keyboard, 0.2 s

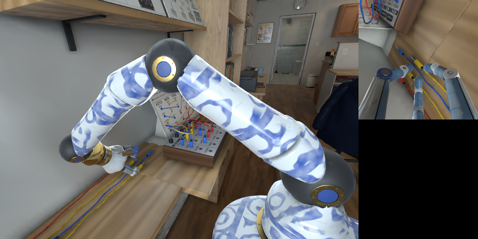R -195 405 538, 31 71 64, -31 71 -64, 27, tips 0 -22 147, 19 11 147, -18 11 147. Base. Camera 459, -2 39 92, 100 4 0

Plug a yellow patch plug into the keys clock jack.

> d1 f2 w3 x1
